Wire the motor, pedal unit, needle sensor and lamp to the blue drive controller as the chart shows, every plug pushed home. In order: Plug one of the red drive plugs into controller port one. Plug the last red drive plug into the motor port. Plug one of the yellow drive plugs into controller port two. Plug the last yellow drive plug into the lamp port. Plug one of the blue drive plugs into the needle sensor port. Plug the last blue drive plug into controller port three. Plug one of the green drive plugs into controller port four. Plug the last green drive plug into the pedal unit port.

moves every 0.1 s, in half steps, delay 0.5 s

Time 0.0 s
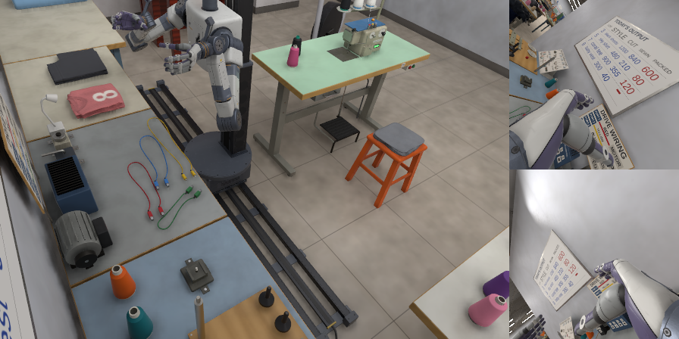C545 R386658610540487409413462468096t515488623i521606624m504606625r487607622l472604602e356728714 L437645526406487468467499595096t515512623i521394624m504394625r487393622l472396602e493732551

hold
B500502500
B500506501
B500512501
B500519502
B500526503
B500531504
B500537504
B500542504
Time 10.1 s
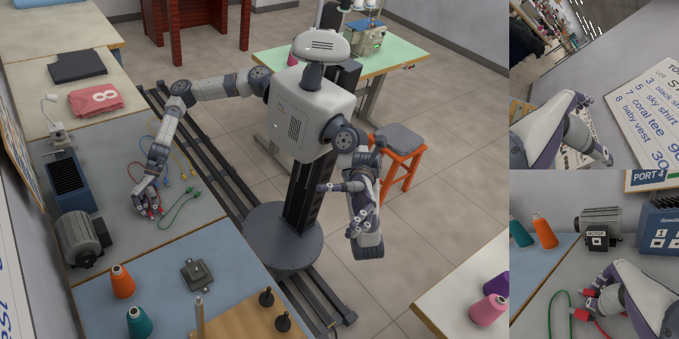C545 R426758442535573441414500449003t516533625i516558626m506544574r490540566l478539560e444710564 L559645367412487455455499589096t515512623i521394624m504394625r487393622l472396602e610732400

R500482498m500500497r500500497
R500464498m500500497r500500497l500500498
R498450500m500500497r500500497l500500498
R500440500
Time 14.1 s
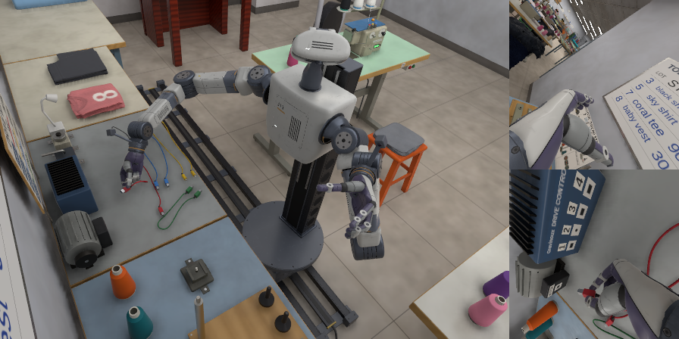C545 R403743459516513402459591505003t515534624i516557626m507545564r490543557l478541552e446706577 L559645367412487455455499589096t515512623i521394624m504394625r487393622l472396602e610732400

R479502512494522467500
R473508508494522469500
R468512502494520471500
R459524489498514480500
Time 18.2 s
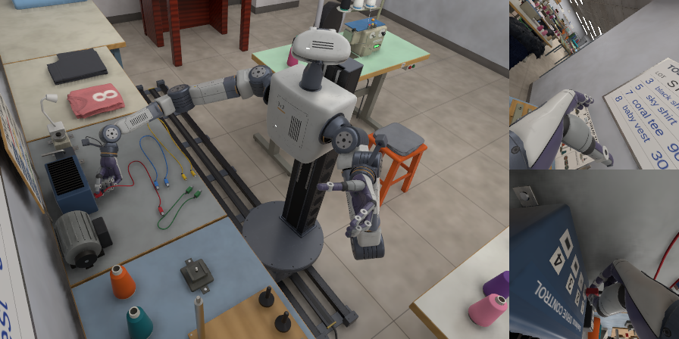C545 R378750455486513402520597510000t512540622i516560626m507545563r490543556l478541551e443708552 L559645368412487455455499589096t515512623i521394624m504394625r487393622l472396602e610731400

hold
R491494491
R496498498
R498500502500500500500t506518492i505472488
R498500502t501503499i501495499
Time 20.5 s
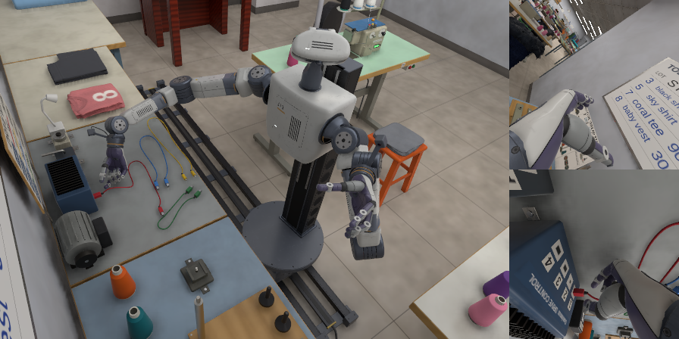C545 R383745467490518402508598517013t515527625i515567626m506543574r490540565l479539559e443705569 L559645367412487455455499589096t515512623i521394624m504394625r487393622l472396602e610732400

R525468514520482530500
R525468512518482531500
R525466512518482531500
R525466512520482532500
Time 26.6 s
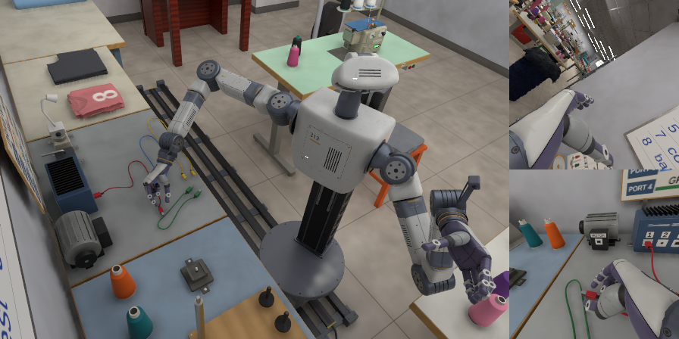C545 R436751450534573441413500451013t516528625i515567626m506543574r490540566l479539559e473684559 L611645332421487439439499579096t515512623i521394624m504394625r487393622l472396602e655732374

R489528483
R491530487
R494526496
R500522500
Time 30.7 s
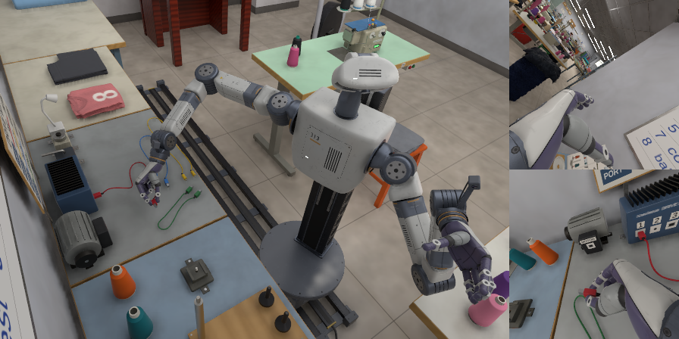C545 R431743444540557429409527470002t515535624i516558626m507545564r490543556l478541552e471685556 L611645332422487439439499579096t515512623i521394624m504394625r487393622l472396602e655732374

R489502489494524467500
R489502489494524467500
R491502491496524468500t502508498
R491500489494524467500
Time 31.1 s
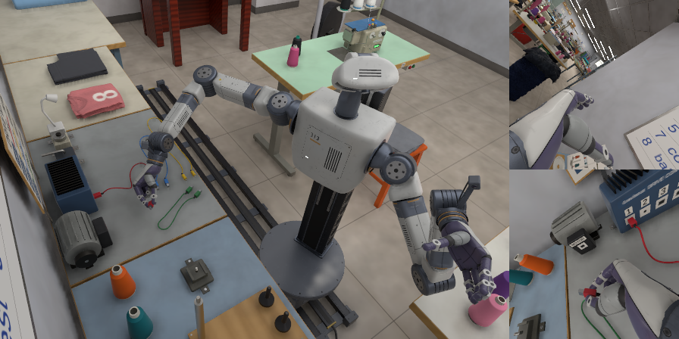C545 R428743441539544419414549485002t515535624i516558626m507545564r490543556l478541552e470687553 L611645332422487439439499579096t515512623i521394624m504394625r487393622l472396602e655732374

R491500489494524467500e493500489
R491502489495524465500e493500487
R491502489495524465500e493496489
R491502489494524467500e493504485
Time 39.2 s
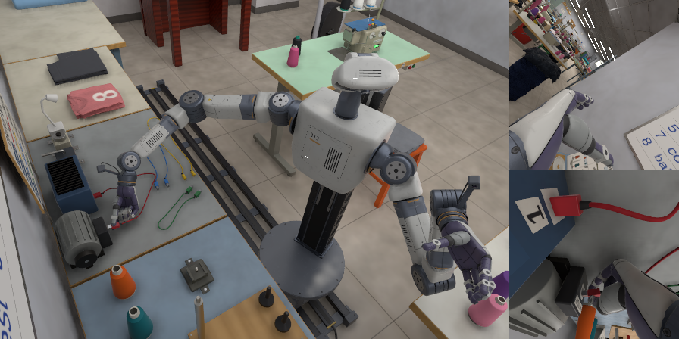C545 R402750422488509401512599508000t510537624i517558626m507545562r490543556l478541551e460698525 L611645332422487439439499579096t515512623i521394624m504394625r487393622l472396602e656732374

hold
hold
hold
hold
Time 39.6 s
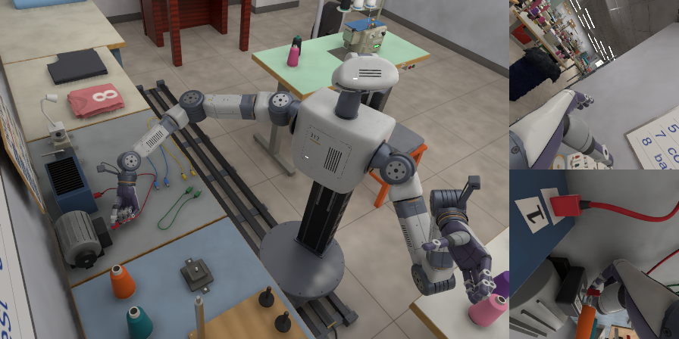C545 R402750422488509401512599508001t513536625i516559626m507545563r490543556l478541551e460697525 L611645332422487439439499579096t515512623i521394624m504394625r487393622l472396602e656732374

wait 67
R504502502498498502500
R510502503498494506500
R510504503495492508500
R506504500495492508500
hold
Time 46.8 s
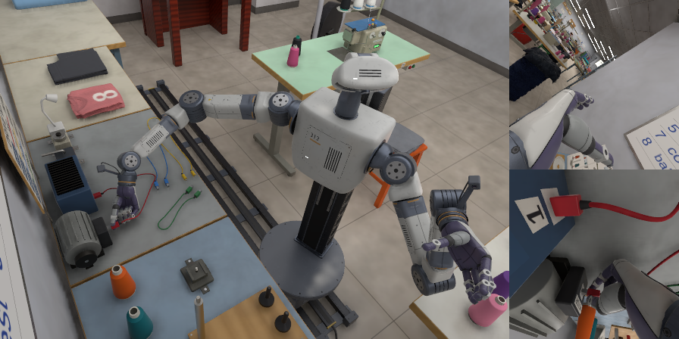C545 R402750422488509401512599508001t513536625i516559626m507545563r490543556l478541551e460697525 L611645332422487439439499579096t515512623i521394624m504394625r487393622l472396602e656732374

hold
hold
R498500498502500502500
R498500496
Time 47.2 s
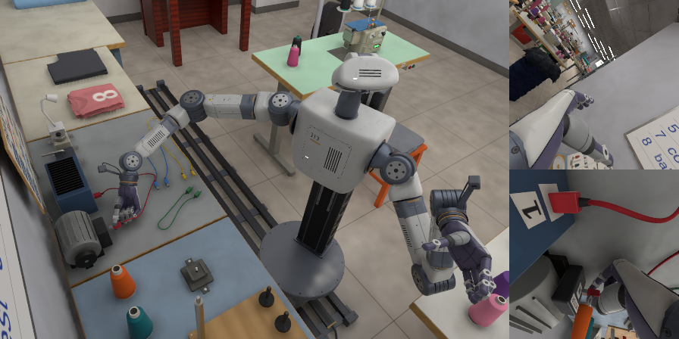C545 R403750422492506401507600506001t513536625i516559626m507545563r490543556l478541551e460699526 L611645332421487439439499579096t515512623i521394624m504394625r487393622l472396602e656732374

R494500494502498502500
R492502493
R492500495
R494500496
R494498498
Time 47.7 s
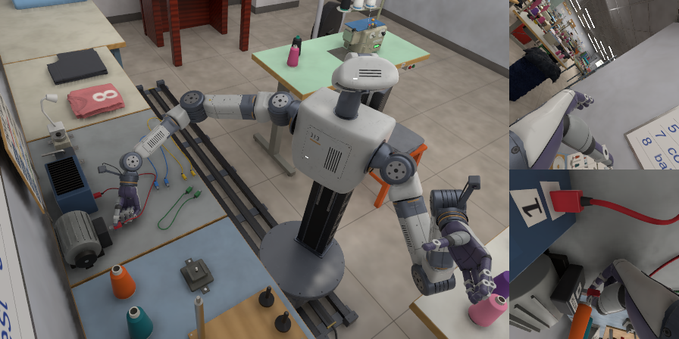C545 R403750422493507400505600506001t513536625i516559626m507545563r490543556l478541551e460699526 L611645332422487439439499579096t515512623i521394624m504394625r487393622l472396602e656732374

R494500496
R494498496502502496500
R494496494502502494500t503512497i502487496
R494496496t503513496i502486495
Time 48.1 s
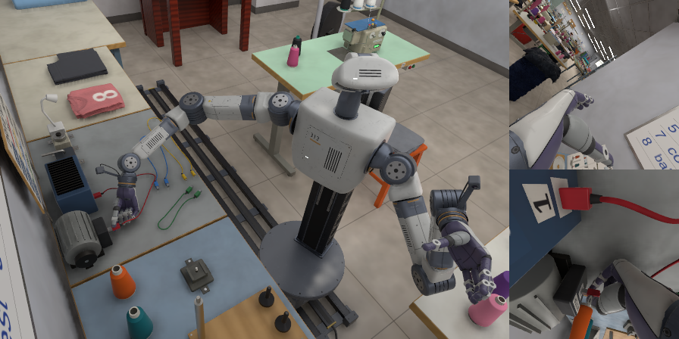C545 R402751421494507400505600507001t513536625i516559626m507545563r490543556l478541551e460699524 L611645332422487439439499579096t515512623i521394624m504394625r487393622l472396602e656732374

Rt504515496i503484495
Rt504516495i503482494
Rt504518494i503480493m500500499l501500500
Rt504519493i503478491
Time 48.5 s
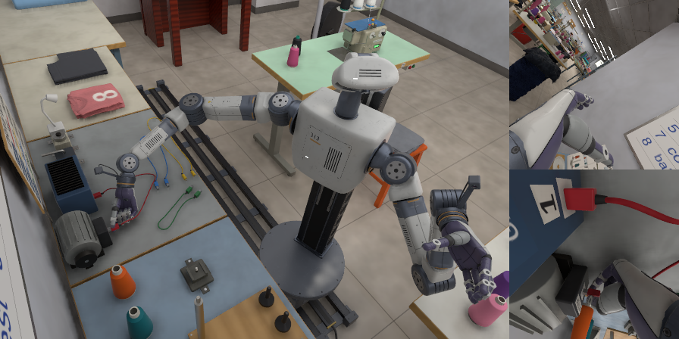C545 R401751420493508401506600507001t513536625i516559626m507545563r490543556l478541551e460699523 L611645332422487439439499579096t515512623i521394624m504394625r487393622l472396602e655732374

R494496496504500496500t506528487i506469485m500500501
R489492491509500487500t508539479i509459476m500500501
R485490487509502485500t509539478i509459475
R483490483505502490500m500500499
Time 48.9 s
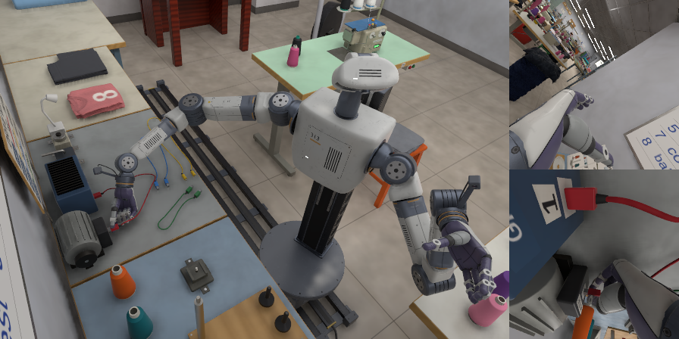C545 R401750420493509401508599508000t512537624i516559627m507545563r490543556l478541551e459699522 L611645332422487439439499579096t515512623i521394624m504394625r487393622l472396602e655732374

R483490483t510537479
R481492483
R481494483
R483496483t513532483i510454474
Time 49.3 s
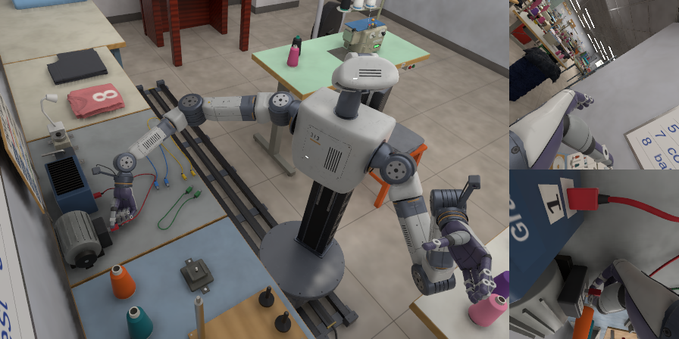C545 R400750420494513401513598512000t511539624i515559626m507545564r490543556l478541551e459698518 L611645332422487439439499579096t515512623i521394624m504394625r487393622l472396602e655732374

R485496483
hold
hold
hold
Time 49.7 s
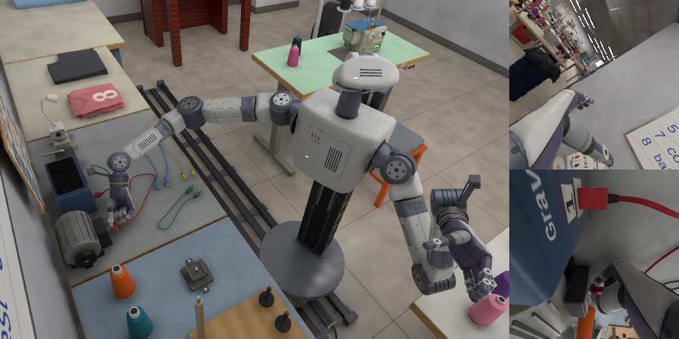C545 R399749419495515401516598514000t507544621i515563627m507545563r490543556l478541551e458698515 L611645332422487440439499579096t515512623i521394624m504394625r487393622l472396602e655732374

R483496483
R483494483498502504500
R481494485
hold
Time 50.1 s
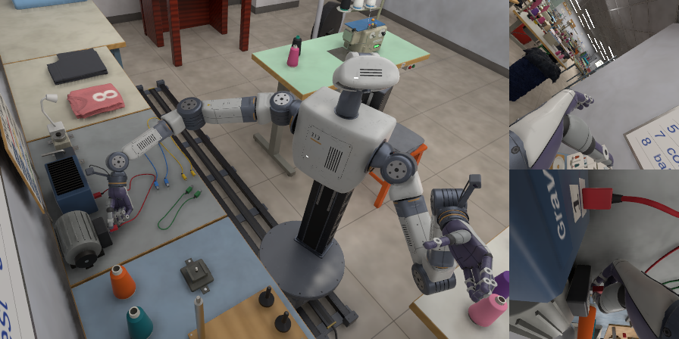C545 R398749418495516401517597515000t506546621i515565627m507545563r490543556l478541551e458699514 L612645332422486440439499579096t515512623i521394624m504394625r487393622l472396602e655732374

R481496487
R481498487
hold
R483498485
hold
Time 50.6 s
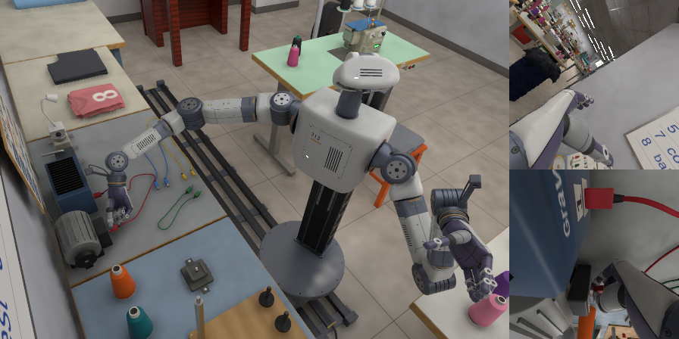C545 R398749418496516401517597515000t505547620i515566627m507545563r490543556l478541551e458698513 L612645332422486440439499579096t515512623i521394624m504394625r487393622l472396602e656732374

hold
R493498491498502502500t513524487i509455478
R500500498500500500500t510517493i506466488
R502500500t503506498i502488498
Rt499500500i499502500
Rt500499499i499505499
Rt500496499i499505499
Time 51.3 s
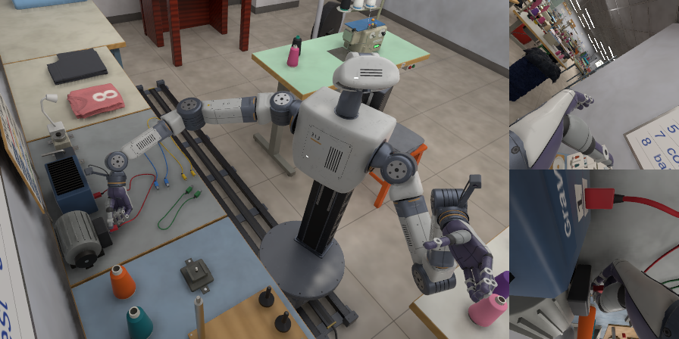C545 R398749418495516401517597515000t506548620i514566627m507545563r490543556l478541551e458698513 L612645332422486440439499579096t515512623i521394624m504394625r487393622l472396602e656732374

Rt505486502i500503498m500499505r500498504l500499501
Rt507484503i500500498m500499506r500499503l500498505
Rt507489503i500496499m500500506r500498507l500499504
Rt506493502i500495500m499500506l500499503
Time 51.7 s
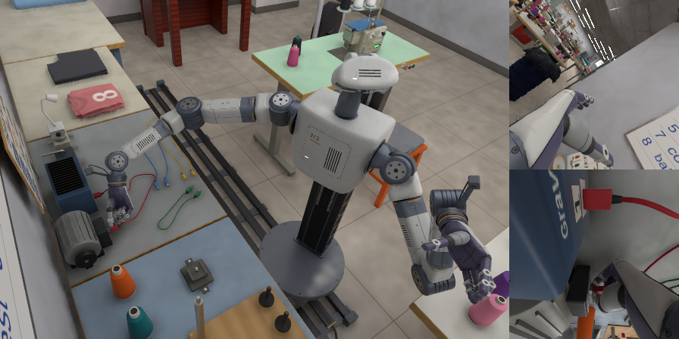C545 R399749419496517401517597516000t506545621i515567628m507545563r490543556l478541551e458698515 L611645332422487439439499579096t515512623i521394624m504394625r487393622l472396602e656732374

R506502504496500506500t507494502m499500505r500500504l500500502e501494518
R515506511491502511500t509493503i501496500m500499504r500500502
R525510518489502517500t508493502m500500502r500500502l501500502
R530512522487502519500t505496501i500497499m500500502
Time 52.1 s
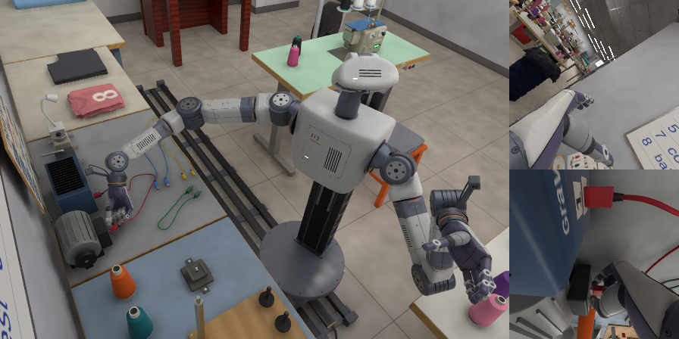C545 R399749418496516401517597516008t509534622i515570625m507543567r490542559l478540554e458698515 L611645332422487439439499579096t515512623i521394624m504394625r487393622l472396602e656732374

R527508518489500515500t499501500m500501501r500500502l500500502
R519506511491500511500t497503500i499500500l500500502
R512504505t497503499i500501500
hold
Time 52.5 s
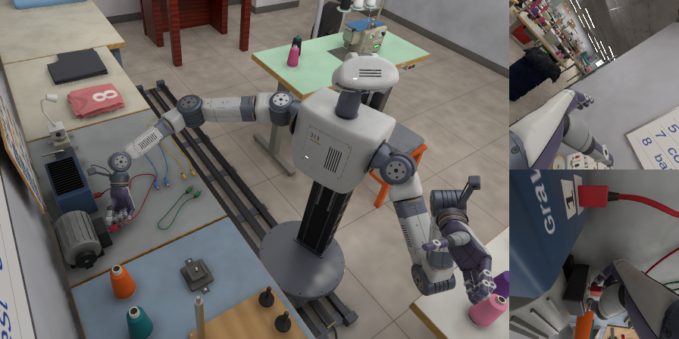C545 R401749419494512401512599512012t516528625i515566626m506543573r490541564l478540557e459698521 L611645332421487439439499579096t515512623i521394624m504394625r487393622l472396602e655732374

hold
R500500500
Rt499504500i500496500
hold
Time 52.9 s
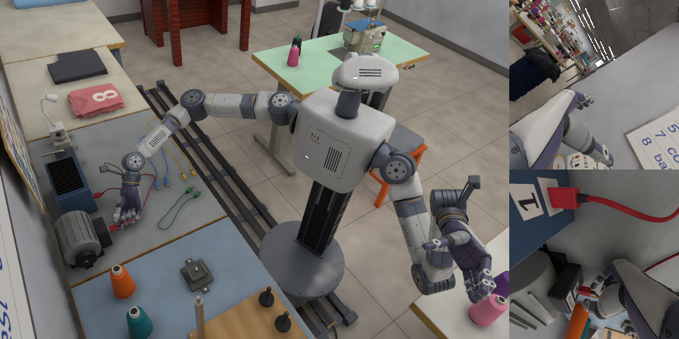C545 R406751423493505400502600505012t516528625i515565625m507544574r490541566l478539559e461698529 L611645332421487440439499579096t515512623i521394624m504394625r487393622l472396602e655732374

Ri500496500
Rt500504500i500496500
Ri500496500
Rt500504500i500495500
Rt500504500i500495500
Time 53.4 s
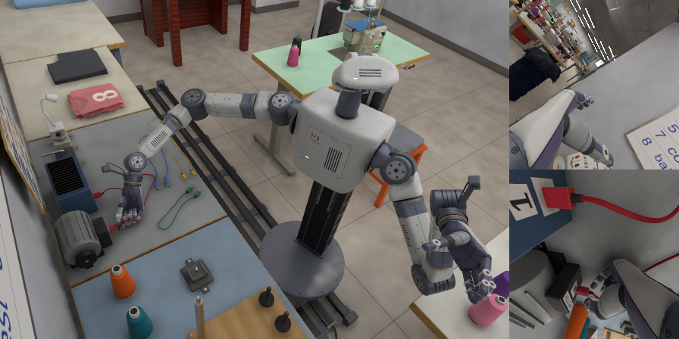C545 R406751423493505400501600504010t515529624i515564625m507544574r490541566l479539559e461698529 L611645332421487439439499579096t515512623i521394624m504394625r487393622l472396602e655732374

Rt500504500i500500499
Rt500504500i500501499
Rt501504499i501493498r500500499
Rt501511496i502485496m500500497r500500497l500500498
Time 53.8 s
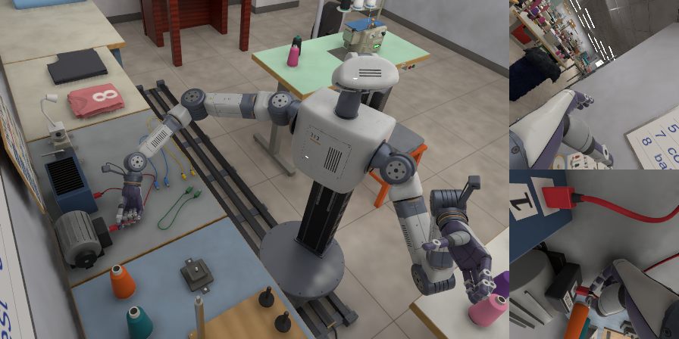C545 R406751423493505400501600505001t515535624i516558625m507544574r490541566l479539559e461698529 L611645332422487439439499579096t515512623i521394624m504394625r487393622l472396602e655732374

Rt502517492i504478492l501500497
R498498498t502516494i503482493m500500497r500500497
R496496496t501510497i502488496m500500497r500500497l501501497
R492496493t501508498i501491497m500500497
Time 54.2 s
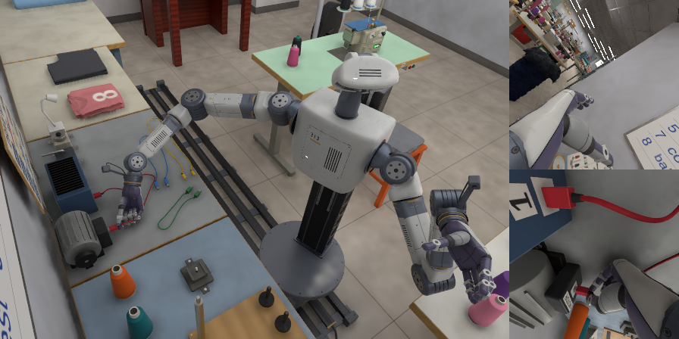C545 R406751423493505400502600505000t515538624i516558625m506544574r490541566l479539559e461698529 L611645332422487439439499579096t515512623i521394624m504394625r487393622l472396602e655732374

R490496493t502510497i502488496m500500497r500500497l500500498
R489494491t502513496i502486495m500500497r500500497l500500498
R487494491t503515495i503484494m500500497l500500498
R485494491t503517494i504481493m500500497r500501497l500501498
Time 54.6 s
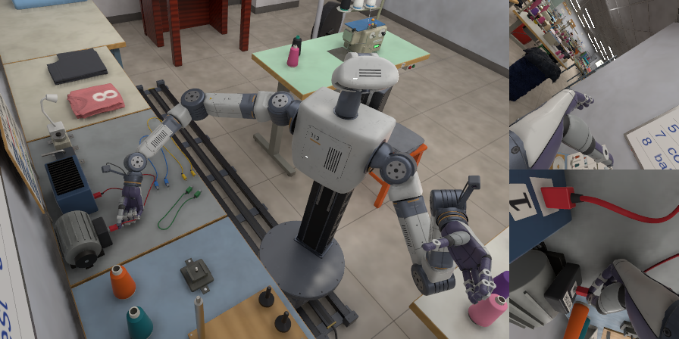C545 R406751423493505400502600505000t515539624i516555625m507544571r490541563l479539557e461698529 L611645332421487439439499579096t515512623i521394624m504394625r487393622l472396602e655732374

R483492489t503518493i504479492m500500497l500501498
R481490489t502518492i501477490
Rt499520492m500501498r499501499l500501499
Rr499501499
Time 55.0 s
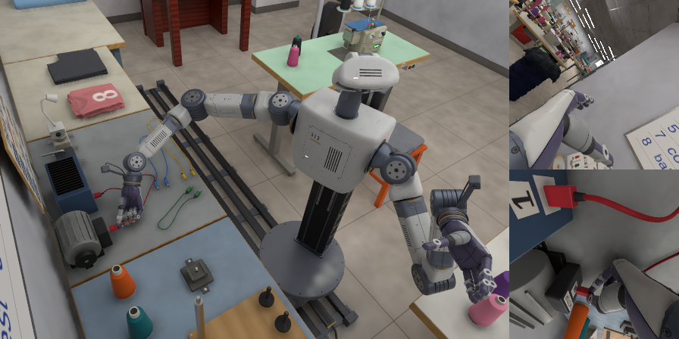C545 R406751422494505400502600505000t514538624i516555626m507544568r490540560l479540554e461698528 L611645332422487439439499579096t515512623i521394624m504394625r487393622l472396602e655732374

hold
hold
hold
R496496494
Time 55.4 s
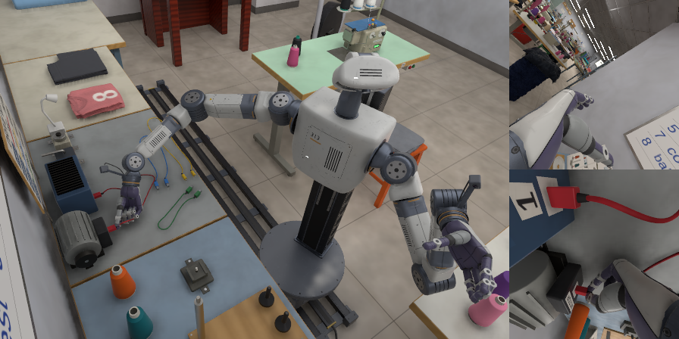C545 R405750422494506400502600505000t515539624i517555626m507544564r491541557l479541552e460699527 L611645332421487440439499579096t515512623i521394624m504394625r487393622l472396602e655732374

R502498498500500500500r500501499
R502500500t503512495i503486494m500500502r500500501l501499501
Rt501499499i500500498m500499503r500499504l501497503
Rt501490500i499510499m500499509r500499506l501498507
Rt500488501i498512500m500499508r500499505
Rt500488501i498512500l500500504
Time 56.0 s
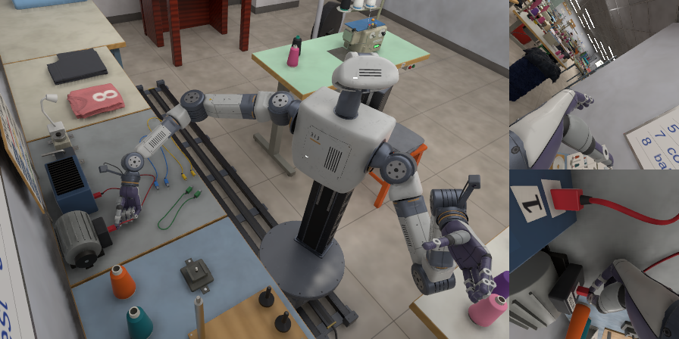C545 R404751422493505400502600505000t514539624i516555626m507545563r490542556l478542551e460698528 L611645332422487439439499579096t515512623i521394624m504394625r487393622l472396602e656732374

R500500500t500495500i499505500m500500503r500500502
Rt500499500i500501500r500500502l500500502
R502500504t500501500r500500502
R507498519i500499500r500500502
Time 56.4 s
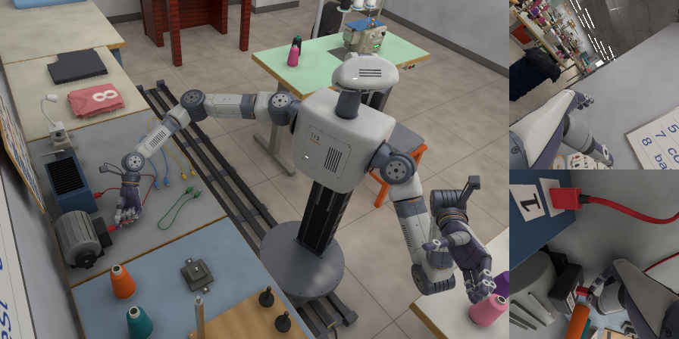C545 R405751422494506400502600506000t515537624i516557625m507544567r490541560l479539555e460698528 L611645332422487439439499579096t515512623i521394624m504394625r487393622l472396602e656732374

R511496537i500499500
R518490550504496504500r500499501
R524482554509494511500
R529472544515490519500
